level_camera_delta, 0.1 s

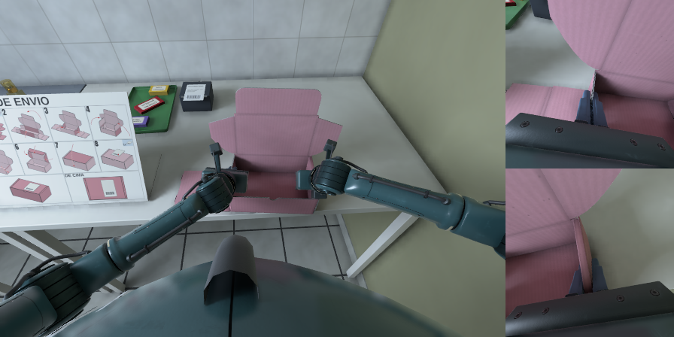R 168 544 417, 2 83 56, 100 -1 -3, 10. L -59 522 444, 10 58 81, 99 0 -12, 2. Base. Head -4 49. Camera 1397, 0 76 66, 100 0 0

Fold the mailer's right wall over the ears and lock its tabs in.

R501521499499500498490 L502501500499501499540 B500500500 E500500
